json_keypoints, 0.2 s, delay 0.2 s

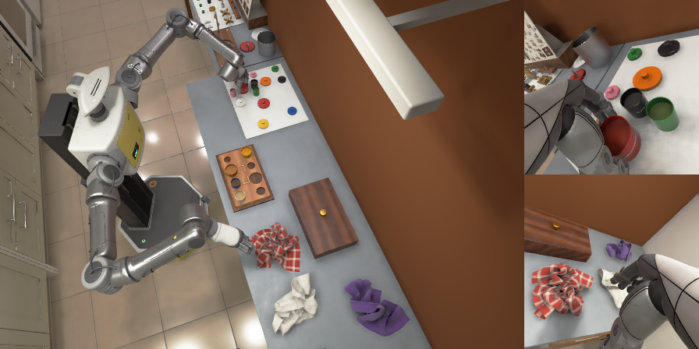R 577 -457 1116, 0 0 -100, 97 -26 0, 104, tips 9 -10 133, 25 112 135, 7 113 135, -11 113 131. L 561 465 895, 0 0 -100, -30 -95 0, 63, tips 12 -10 134, 25 -90 135, 7 -90 135, -11 -43 71. Base. Camera 723 -833 2366, -3 46 -89, 100 1 -3
{"right": {"points": [576.7, -456.9, 1236.4, 516.8, -441.0, 1116.4, 636.3, -473.1, 1116.4], "thumb": [8.8, -10.0, 133.1], "index": [24.9, 112.2, 134.9], "middle": [6.5, 112.7, 135.3], "ring": [-11.4, 113.1, 131.3]}, "left": {"points": [560.8, 465.8, 1015.1, 548.3, 425.6, 895.2, 573.4, 505.3, 895.0], "thumb": [11.9, -10.2, 134.3], "index": [25.4, -89.7, 135.2], "middle": [7.3, -90.0, 135.5], "ring": [-10.9, -43.3, 71.1]}, "base": [0.0, 0.0, 0.000]}

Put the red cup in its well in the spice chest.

{"right": {"points": [576.7, -456.8, 1236.5, 516.8, -440.9, 1116.5, 636.2, -473.0, 1116.4]}, "left": {"points": [560.8, 465.8, 1015.2, 552.0, 437.2, 895.3, 569.8, 493.8, 895.2], "thumb": [13.4, -17.1, 134.2], "index": [25.5, -80.5, 135.3], "middle": [7.2, -80.7, 135.5], "ring": [-10.9, -43.3, 71.2]}}
